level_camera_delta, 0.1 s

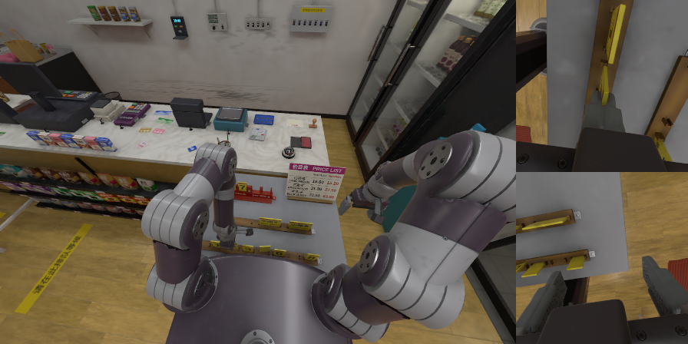R 362 590 287, 0 100 1, 99 0 -11, 94. L -121 814 242, 0 100 1, 13 -1 99, 4. Base. Camera 915, 0 78 63, 100 0 0

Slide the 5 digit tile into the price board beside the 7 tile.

R500500500 L501457500500500500496 B500500500
